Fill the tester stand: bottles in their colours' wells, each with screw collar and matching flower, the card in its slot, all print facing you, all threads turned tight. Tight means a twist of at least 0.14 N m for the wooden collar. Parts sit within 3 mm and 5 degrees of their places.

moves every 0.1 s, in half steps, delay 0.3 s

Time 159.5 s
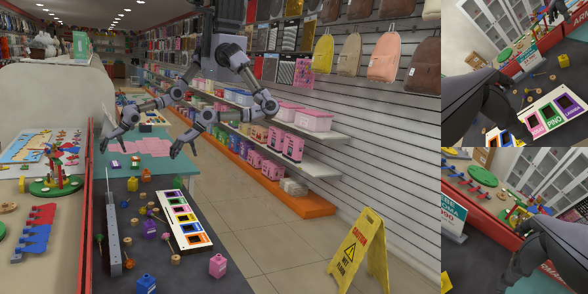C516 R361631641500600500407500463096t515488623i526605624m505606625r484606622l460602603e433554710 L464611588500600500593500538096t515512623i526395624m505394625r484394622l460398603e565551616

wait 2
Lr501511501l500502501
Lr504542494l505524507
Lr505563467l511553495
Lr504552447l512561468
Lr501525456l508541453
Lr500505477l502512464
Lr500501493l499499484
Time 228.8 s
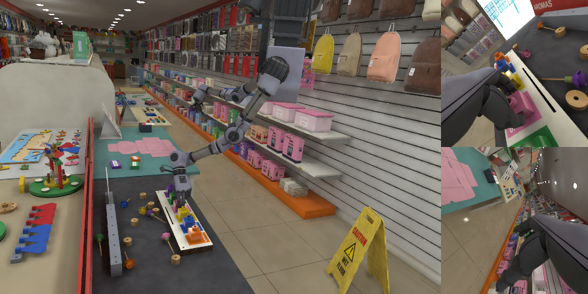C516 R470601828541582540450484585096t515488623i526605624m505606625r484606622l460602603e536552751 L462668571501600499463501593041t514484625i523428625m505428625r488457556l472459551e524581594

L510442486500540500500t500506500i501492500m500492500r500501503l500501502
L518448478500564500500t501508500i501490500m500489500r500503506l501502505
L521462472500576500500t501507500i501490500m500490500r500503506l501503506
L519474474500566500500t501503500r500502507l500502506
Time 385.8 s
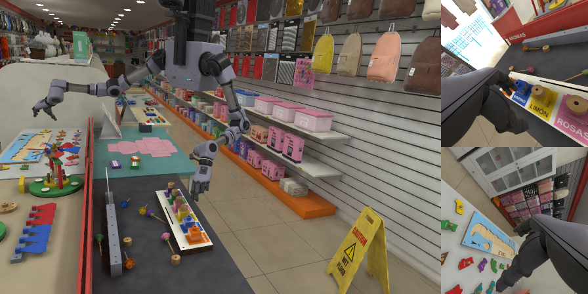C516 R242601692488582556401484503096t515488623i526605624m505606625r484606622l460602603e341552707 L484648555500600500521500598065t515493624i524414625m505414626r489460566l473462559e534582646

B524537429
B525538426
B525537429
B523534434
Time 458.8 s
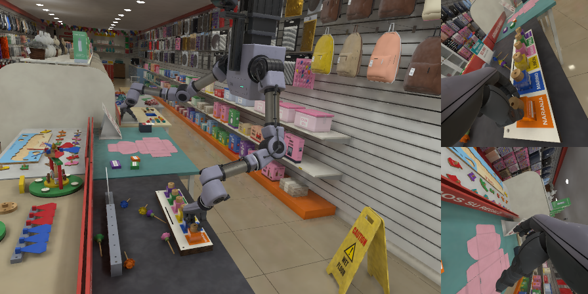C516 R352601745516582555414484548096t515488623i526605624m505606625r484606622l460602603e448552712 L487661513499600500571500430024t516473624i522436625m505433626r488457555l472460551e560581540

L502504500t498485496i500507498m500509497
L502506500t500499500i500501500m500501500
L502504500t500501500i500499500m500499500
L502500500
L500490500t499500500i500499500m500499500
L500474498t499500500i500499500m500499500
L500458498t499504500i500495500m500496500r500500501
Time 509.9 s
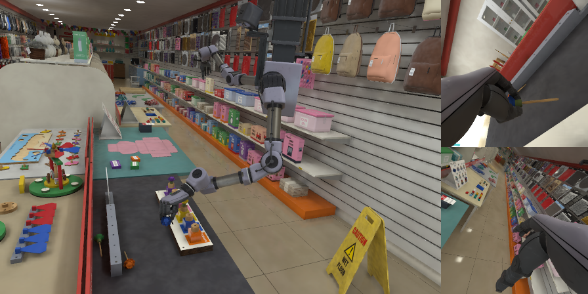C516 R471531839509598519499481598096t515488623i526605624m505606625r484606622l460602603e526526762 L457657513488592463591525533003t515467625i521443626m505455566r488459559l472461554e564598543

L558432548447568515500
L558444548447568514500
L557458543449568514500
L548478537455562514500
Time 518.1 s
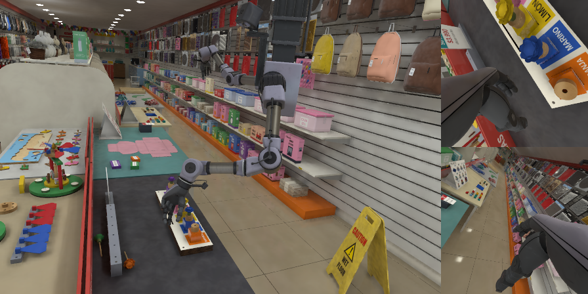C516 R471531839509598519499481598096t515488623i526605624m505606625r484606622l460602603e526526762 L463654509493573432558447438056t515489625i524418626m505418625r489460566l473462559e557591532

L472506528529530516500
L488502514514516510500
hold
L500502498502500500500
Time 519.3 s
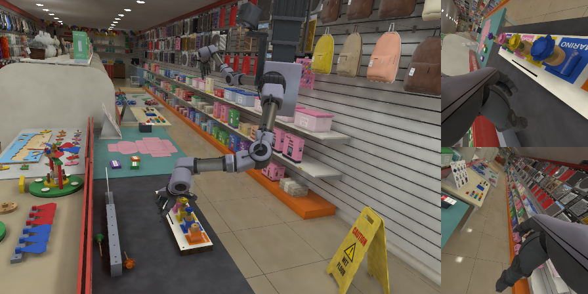C516 R469531839509598519498481598096t515488623i526605624m505606625r484606622l460602603e525526762 L450658523461590481518487402057t515489625i524417626m505417625r489460567l473463560e545584524

B554524538
B556526540
B556526540
B553524538
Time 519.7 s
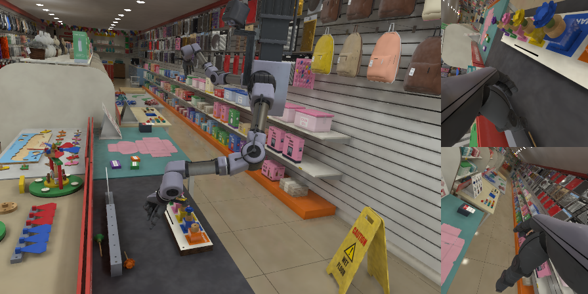C516 R432531823507598519490481598096t515488623i526605624m505606625r484606622l460602603e499526753 L441658506463590478527487404057t515489625i524417626m505417625r489460567l473463560e537584517

B546520533
B536516526
B526512518
B512506509
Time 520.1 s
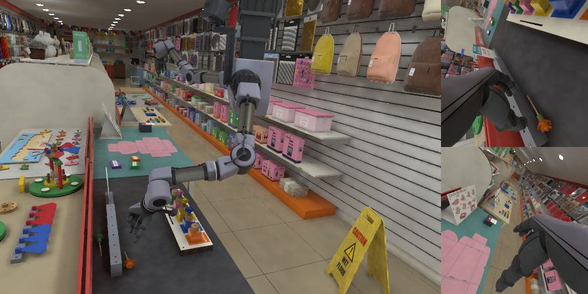C516 R386531796505598520478481596096t515488623i526605624m505606625r484606622l460602603e461526735 L432657483465590473538487408057t515489625i524417626m505417625r489460567l473463560e526584505

hold
hold
hold
hold
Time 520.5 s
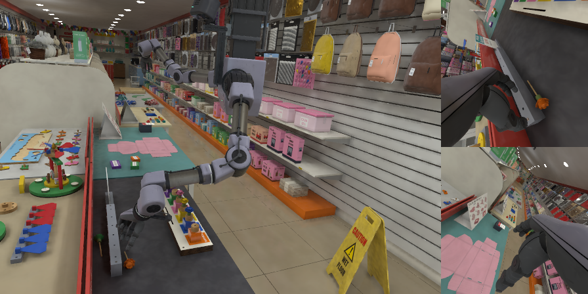C516 R369531784504598520474481595096t515488623i526605624m505606625r484606622l460602603e442526724 L430657473467590472542487410057t515489625i524417626m505417625r489460567l473463560e521584499

hold
L500502500
L502510499
L504520499
L505526497
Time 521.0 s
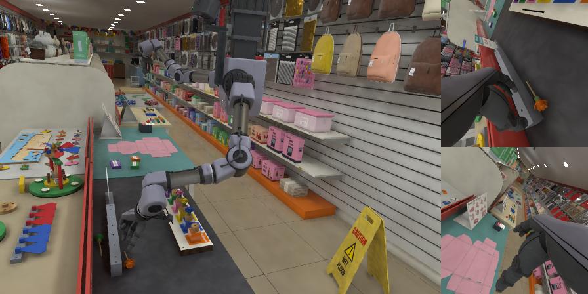C516 R370531785504598520474481595096t515488623i526605624m505606625r484606622l460602603e443526724 L430658474467590472542487410057t515489625i524417626m505417625r489460567l473463560e522584499

L503524497
L502518499
hold
L500502500
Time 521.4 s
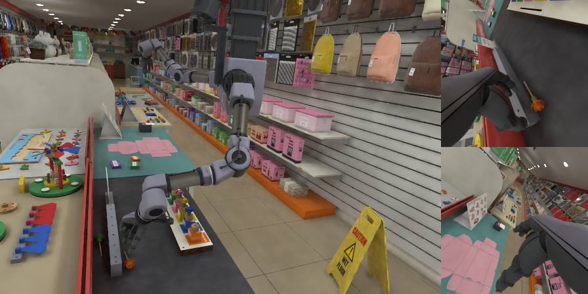C516 R370531785504598520474481595096t515488623i526605624m505606625r484606622l460602603e443526724 L431661473467590472542487410057t515489625i524417626m505417625r489460567l473463560e521585500

hold
hold
hold
hold
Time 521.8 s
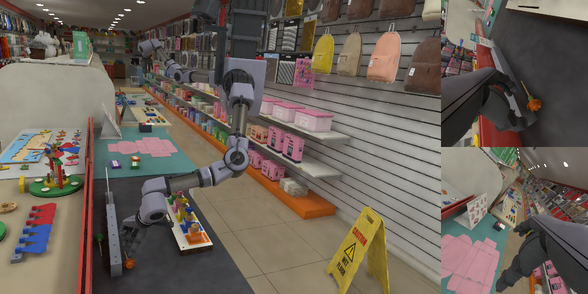C516 R370531785504598520474481595096t515488623i526605624m505606625r484606622l460602603e443526724 L431664473467590472542487410057t515489625i524417626m505417625r489460567l473463560e520586501

hold
L502500500
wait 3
L500510500
L502522500
L501538502
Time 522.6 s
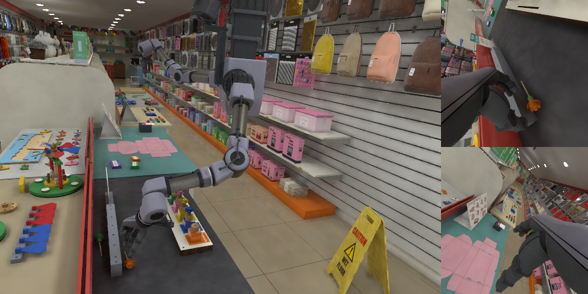C516 R370531785504598520474481595096t515488623i526605624m505606625r484606622l460602603e443526724 L432664473467590472542487410057t515489625i524417626m505417625r489460567l473463560e520586501

L501550502
L500544500
L500530500
L500514498
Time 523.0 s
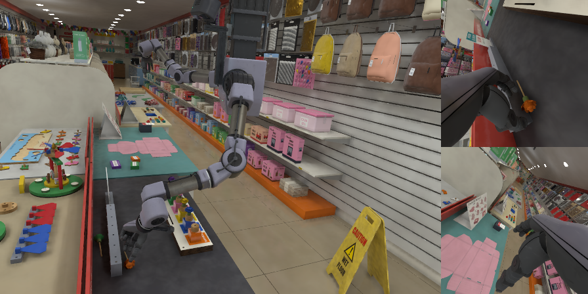C516 R370531785504598520474481595096t515488623i526605624m505606625r484606622l460602603e443526724 L432670473467590472542487410057t515489625i524417626m505417625r489460567l473463560e517587503

hold
L500500500
hold
L500502500
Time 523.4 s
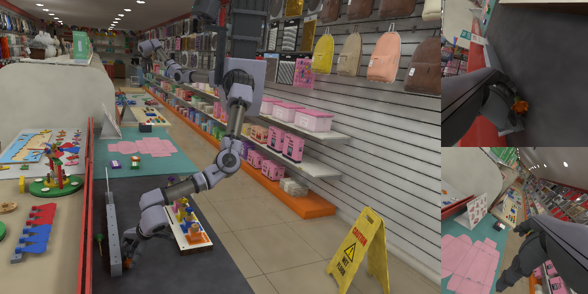C516 R370531785504598520474481595096t515488623i526605624m505606625r484606622l460602603e443526724 L432675473467590472542488410057t515489625i524417626m505417625r489460567l473463560e512589506

L500506500
L500508500
L500510502
L500510500
hold
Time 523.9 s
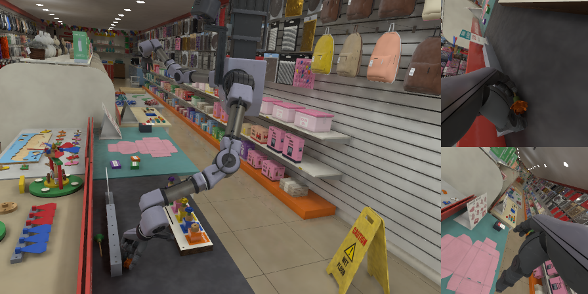C516 R370531785504598520474481595096t515488623i526605624m505606625r484606622l460602603e443526724 L432676473467590472542487410057t515489625i524417626m505417625r489460567l473463560e512589506

hold
hold
hold
hold
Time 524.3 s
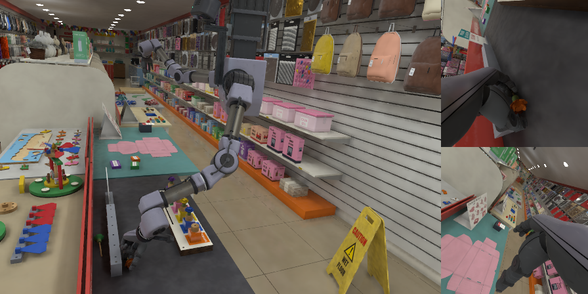C516 R370531785504598520474481595096t515488623i526605624m505606625r484606622l460602603e443526724 L432678473467590472542488410057t515489625i524417626m505417625r489460567l473463560e510590507

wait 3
Lt500497500i500503500m500503500
Lt500495500i500505500m500505500
Lm500505500
Lt500496500i500505500m500505500
Lt500496500i500505500m500505500
Lt500496500i499505500m500505500
Lt500496500i499506500m500505500
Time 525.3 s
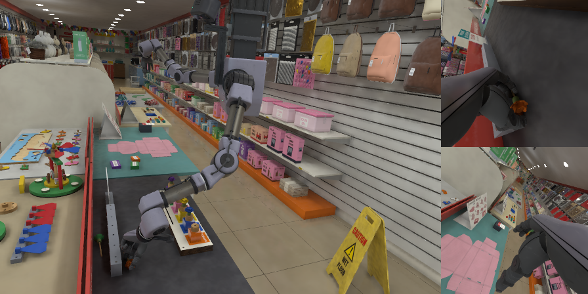C516 R370531785504598520474481595096t515488623i526605624m505606625r484606622l460602603e443526724 L432678473467590472542487410049t515485625i523421626m505422625r489460567l473463560e510590507

Lt500496500i499506500m500505500
Lt500495500i499506500m500505500
Lt500500499i499506500m500505500
Lt500501500i499507500m500505500
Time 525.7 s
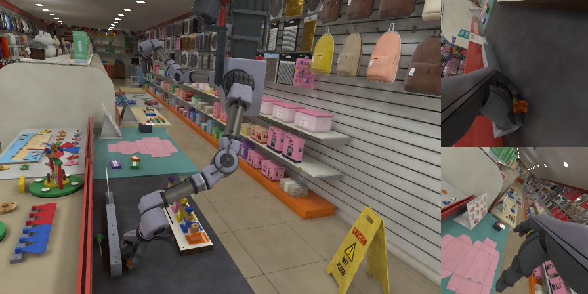C516 R370531785504598520474481595096t515488623i526605624m505606625r484606622l460602603e443526724 L432678473467590472542487410040t515482625i523427626m505427625r489460567l473463560e510590507

Li500502500m500505500
Li500500499m500505500
Lm500506500
Lt500496499i500504499m500501499l500500499
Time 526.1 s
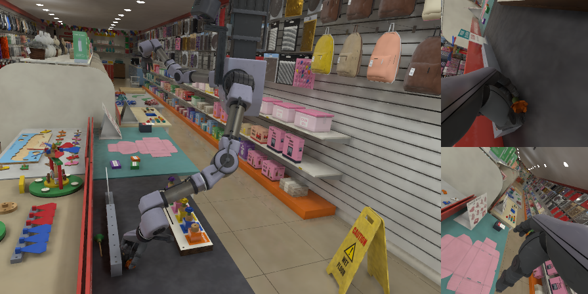C516 R370531785504598520474481595096t515488623i526605624m505606625r484606622l460602603e443526724 L432678473467590472542487410034t515481624i522432626m505433625r489460567l473463560e510590507

Lt500492499i499506500m500502499r500500498l500500498
Li500505500r500500497l500500497
Lm500502499
Lr500500497l500500498
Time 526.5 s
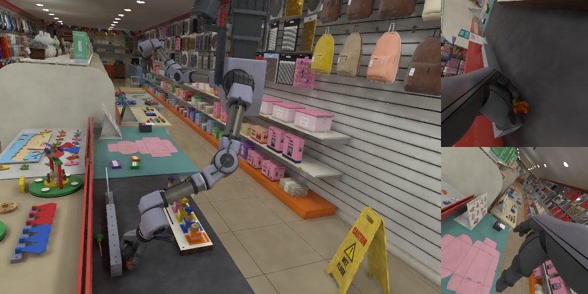C516 R370531785504598520474481595096t515488623i526605624m505606625r484606622l460602603e443526724 L432678473467590472542487410033t515483625i522433625m505437626r489460567l473463560e510590507

Lt501494499r500500497l500499498
hold
L500496500
L500488500t501493499r500499499l500500499
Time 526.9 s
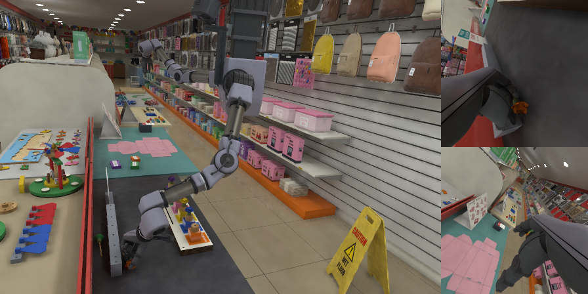C516 R370531785504598520474481595096t515488623i526605624m505606625r484606622l460602603e443526724 L432678473467590472542487410032t515482625i522434626m505436626r489460563l473462557e510590507

L504480501500504498500
L515470506502510490500r500499499
L530466512503524480500
L551474519506544467500i500504499m500503499
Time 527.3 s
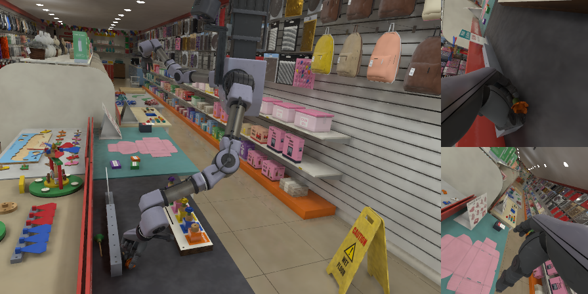C516 R370531785504598520474481595096t515488623i526605624m505606625r484606622l460602603e443526724 L432676473467590472542487410032t515482624i522434626m505436625r489459561l473462555e511589507

L564486522509554457500t501492499i500505499r500500499l500499499
L562498524507552456500
L552508521507544465500
L532514514505526479500
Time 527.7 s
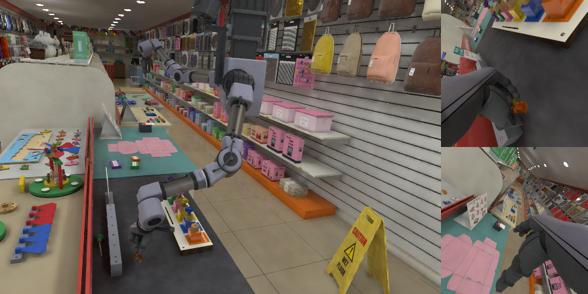C516 R370531785504598520474481595096t515488623i526605624m505606625r484606622l460602603e443526724 L441670477479596481516485403032t515482624i522434626m505436625r488459560l473462555e513588504

L515514506503512488500
hold
L500504502
hold
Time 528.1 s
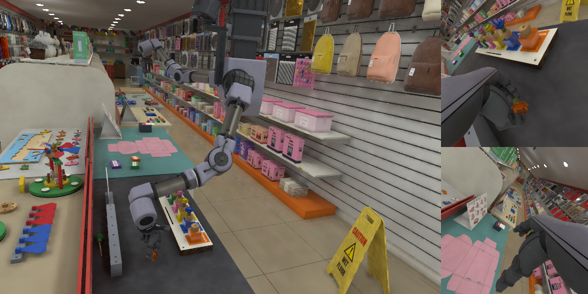C516 R370531785504598520474481595096t515488623i526605624m505606625r484606622l460602603e443526724 L451672480495599488488488402032t515482624i522435626m505436625r488459559l473461554e504588507

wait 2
L500502500
L500506500
L500510500498502500500
L500512500
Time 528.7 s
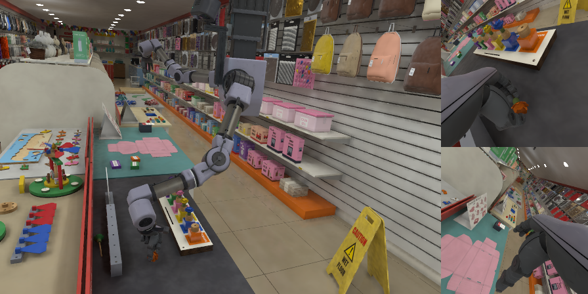C516 R370531785504598520474481595096t515488623i526605624m505606625r484606622l460602603e443526724 L451673481496599489487488402032t515482624i522435626m505436625r488459559l473461554e502589508

L500512502
L500510500
L500512500
L500510500
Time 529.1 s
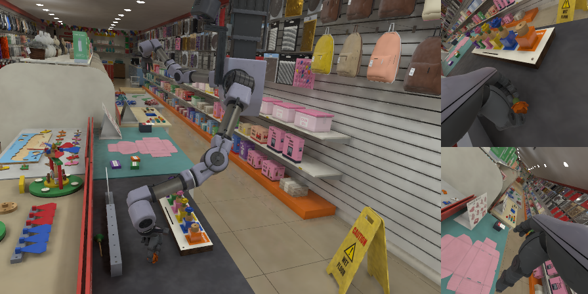C516 R370531785504598520474481595096t515488623i526605624m505606625r484606622l460602603e443526724 L451675481497599488486488402032t515482624i522435626m505436625r488459559l473461554e500589509

hold
hold
Lt500494500i500504499m500501500
Lt500498500i500501500
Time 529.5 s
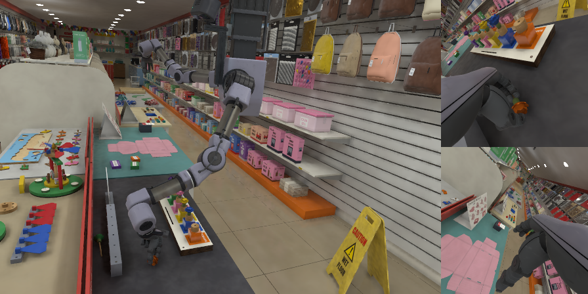C516 R370531785504598520474481595096t515488623i526605624m505606625r484606622l460602603e443526724 L451677481497599488486488402031t515482624i522435626m505436625r488459559l473461554e498589510

Lt500501500i500499500m500499500
hold
Lt500501500i500499500m500499500
Li500499500m500498500
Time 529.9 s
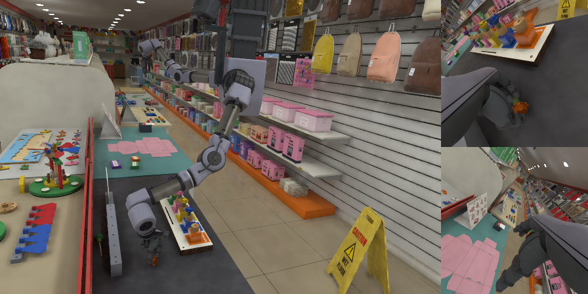C516 R370531785504598520474481595096t515488623i526605624m505606625r484606622l460602603e443526724 L451677481496599488486488402032t515482625i522434626m505436626r488459559l473461554e498589510

Lt500503500i500497500m500497500
Lt500505500i501492500m500491500r500500502l500501501
Lt500507500i502484499m500483500r500501504l500501503
Lt500509500i502481498m500479499r500501505l500501504
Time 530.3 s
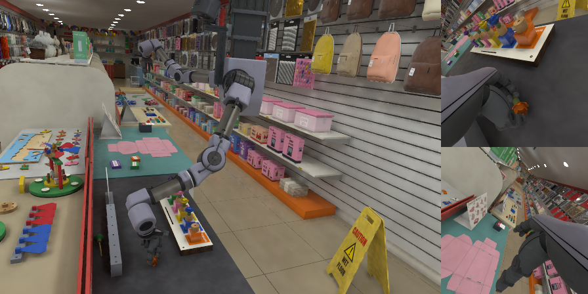C516 R370531785504598520474481595096t515488623i526605624m505606625r484606622l460602603e443526724 L451677481496599488486488402035t515484625i522433626m505435625r488459559l473461554e498589510

Lt500510500i502481498m500478498r500501504l500501504
Lt500511499i501490499m500488499r500500503
Lt500507500i500497501m500497501l500500502
Lt500503500m500502501l500500501
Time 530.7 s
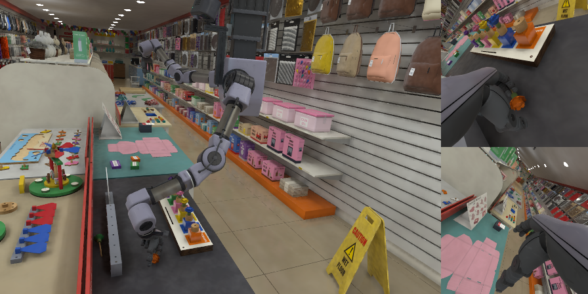C516 R370531785504598520474481595096t515488623i526605624m505606625r484606622l460602603e443526724 L451677481496599488486488402061t515492625i524416625m505416625r489460564l473462557e498589510

Lt501499500i500502501
Lt501497500
Lm500501500
Lt500498500
L501500502
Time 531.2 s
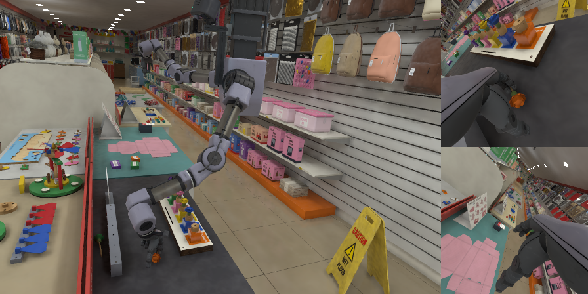C516 R370531785504598520474481595096t515488623i526605624m505606625r484606622l460602603e443526724 L451677481497599488486488402074t515498624i524410626m505409625r489460566l473462559e498589510

L501500504
L501500504
L500500506
L500500506
L502502507
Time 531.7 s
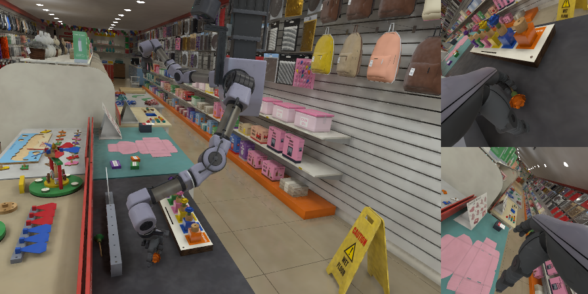C516 R370531785504598520474481595096t515488623i526605624m505606625r484606622l460602603e443526724 L451677481497599488486488402072t515497624i524410626m505410625r489460566l473462559e499589510

L500500506
L500500506
L500498506
L501488504
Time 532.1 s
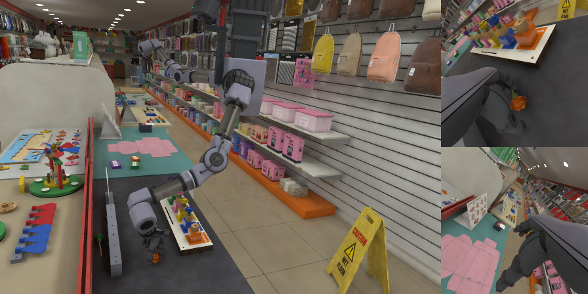C516 R370531785504598520474481595096t515488623i526605624m505606625r484606622l460602603e443526724 L452677483497599488486488402072t515497624i524410626m505410625r489460566l473462559e500590511

L501474502
L500456500
L500444500
L500450500
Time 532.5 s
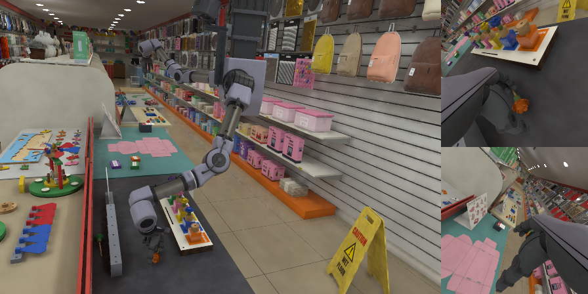C516 R370531785504598520474481595096t515488623i526605624m505606625r484606622l460602603e443526724 L452675484496599488486487402072t515497624i524410626m505410625r489460566l473462559e502590511

L500464500
L500480502
hold
hold
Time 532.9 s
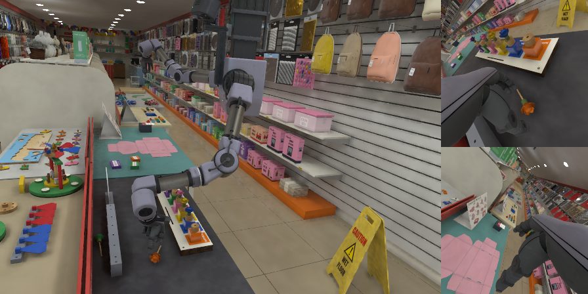C516 R370531784504598520474481595096t515488623i526605624m505606625r484606622l460602603e443526724 L452665484496599487486487402072t515497624i524410626m505410625r489460566l473462559e510589506

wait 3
Li500499500
Lt500503500i501496500m500512497
Lt500508500i501491500m500534482
Lt500513499i501489500m500542464
Lt500512498i501490499m500531458
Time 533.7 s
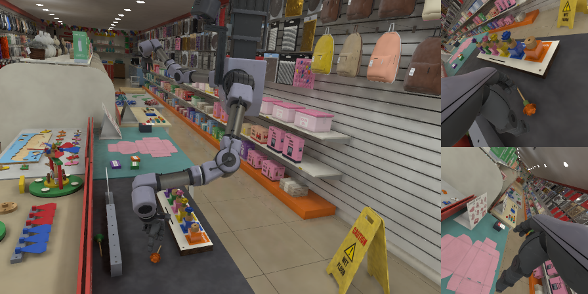C516 R370531785504598520474481595096t515488623i526605624m505606625r484606622l460602603e443526724 L452663484497599488486488402072t515497624i524410626m505410625r489460566l473462559e512588505

Li501494499m500515471
Lt500504499
Lm500502493
Lm500500495
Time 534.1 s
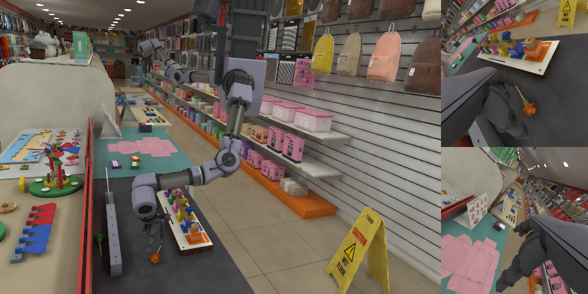C516 R370531785504598520474481595096t515488623i526605624m505606625r484606622l460602603e443526724 L452663484497599488486488402068t515508624i526398625m505452592r489460566l473462559e512588505

Lm500500496
hold
Lm500500499
L500500498500498500500t500493502i500504501
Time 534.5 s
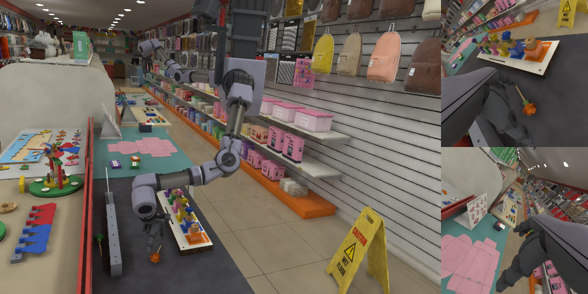C516 R370531785504598520474481595096t515488623i526605624m505606625r484606622l460602603e443526724 L452663484497599488486488402072t515512623i526395625m505457576r489460566l473462559e512588505

L500500498502488499500t500489502i499507501
L500498500505474497500t500487502i499510501
L500498500509450498500t500487500i499510500
L500498498511428497500t500490500i499510500
L503496497514414495500t500491500i499510500
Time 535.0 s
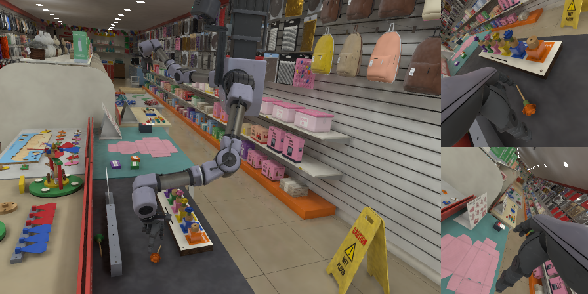C516 R370531785504598520474481595096t515488623i526605624m505606625r484606622l460602603e443526724 L452663484498599489492489401061t515505624i525401626m505456574r489460566l473462559e512588505

L502496499517404496500t500491500i499510500
L502496499517402496500t500490500i499511500
L502496499516402496500t500490500i499511500
L502496500515404498500t500501500i500501500
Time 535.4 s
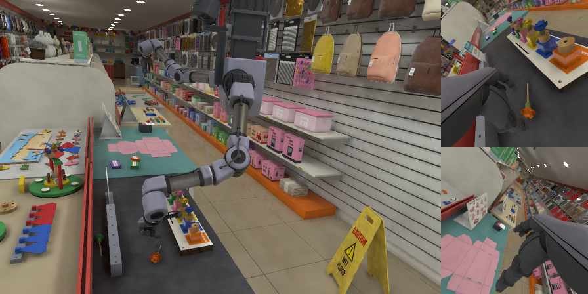C516 R370531785504598520474481595096t515488623i526605624m505606625r484606622l460602603e443526724 L452663484505600498545496411042t515492625i524414626m505456574r489460566l473462559e520584499

L504496501515406498500t500497499i499505499m500500498r500500498l500500498
L504498501515414498500t500502500i500503500m500500501r500500501l500500501
L504498501513424497500t500497500m500500501r500500501l500500501
L501502502511438499500t500496500i500502500m500500501l500500501
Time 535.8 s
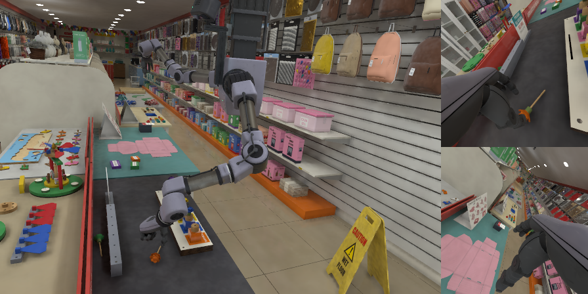C516 R370531785504598520474481595096t515488623i526605624m505606625r484606622l460602603e443526724 L453662484505599514593501462030t515485625i523423626m505456574r489460566l473462559e536577494

L501508502508452500500t500495499i500504499m500500499r500500499l500500499
L501512502504470501500t500499500i500501500m500500499r500501500l500500499
L500514500500486500500t499500500
L500512500500496500500t500500501
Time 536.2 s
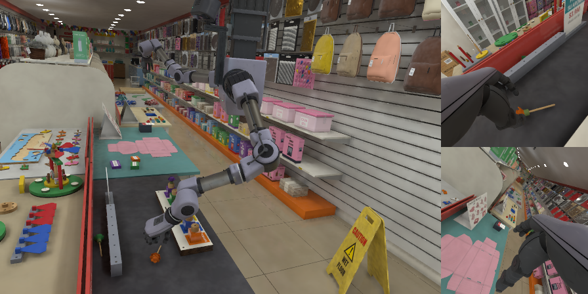C516 R370531785504598520474481595096t515488623i526605624m505606625r484606622l460602603e443526724 L453662485497597523599499513025t515482624i523427626m505457575r489460566l473462560e546576497

Lt500499500l500500501
L500502498r500499500
hold
hold
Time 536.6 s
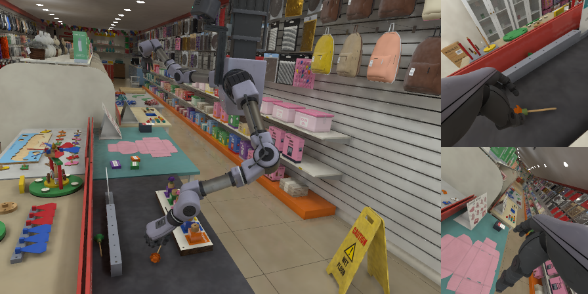C516 R370531785504598520474481595096t515488623i526605624m505606625r484606622l460602603e443526724 L453664485495597525597499523024t515481625i523428626m505457574r489461566l473462559e548580501

hold
L500510500t500497500i500504500
L500520500t500495500i499506500
L500536502
L500548500t500496500i499506500
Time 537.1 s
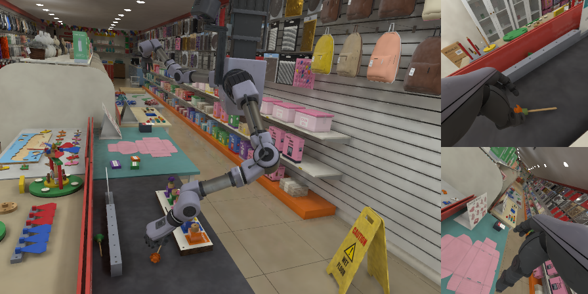C516 R370531785504598520474481595096t515488623i526605624m505606625r484606622l460602603e443526724 L453665485495597524597499523023t515480624i523428626m505457574r489460566l473462560e548580501

L500548502t500496500i499506500
L500540500t500496500i499506500
L500526500t500496500i499506500
L500516500t500496500i499506500
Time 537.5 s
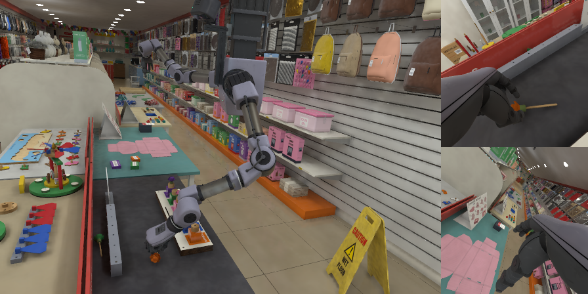C516 R370531785504598520474481595096t515488623i526605624m505606625r484606622l460602603e443526724 L453672485495597525597499523015t515475624i522434626m505457574r489460566l473462560e545585505

Lt500496500i499506500
Lt500496500i499507499
Lt500498499i500504498
Lt501494498i500507497m500500498r500500498l500500498
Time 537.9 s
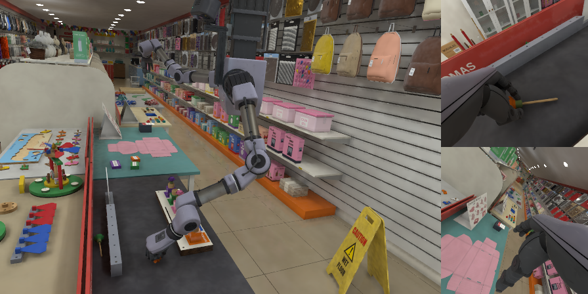C516 R370531785504598520474481595096t515488623i526605624m505606625r484606622l460602603e443526724 L453678485495597525597499523007t515471624i521441626m505457574r489460566l473462560e541589508

Lt501493498m500500497r500500497
Lt501492498m500500497l500500497
Lm500500497r500500497
hold
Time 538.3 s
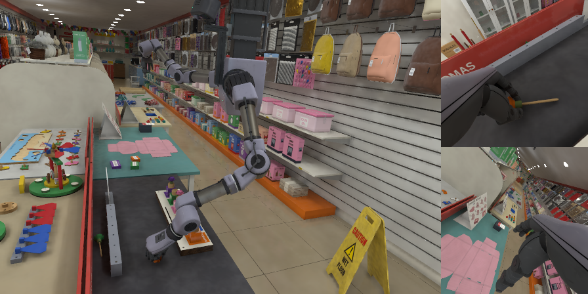C516 R370531785504598520474481595096t515488623i526605624m505606625r484606622l460602603e443526724 L453678485495597524597499523005t515470624i521444625m505456573r489460566l473462560e541589508

L500498500t502494499m500500497r500500497l500500498
L500490500
L502480500502496499500
L506468501514486493500m500500498r500499498l500499498
